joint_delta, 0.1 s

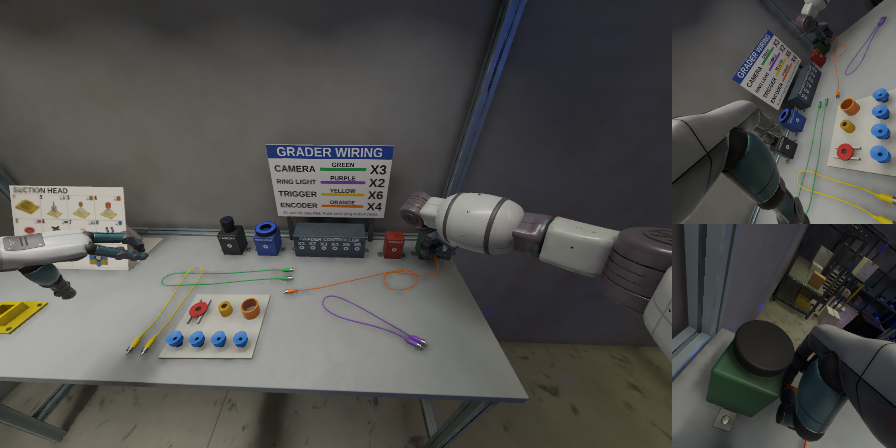R joints 99 39 -95 79 58 -103 139, 801 -337 916, 5 1 -100, -10 -99 -1, 0, tips 21 42 132, 27 68 135, 9 56 78. L joints 10 49 43 121 84 -82 -44, 516 537 1116, 38 6 -92, -66 71 -23, 119, tips 21 14 152, 30 -130 154, 6 -130 154. Torso joints 507. Base. Camera 185 3 1494, 82 3 -57, 4 -100 0

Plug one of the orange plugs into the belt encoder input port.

R499508498514481521498500t502510496i502488493m500500500 L500500500500500500500500t500500500i500500500m500500500 B500500500
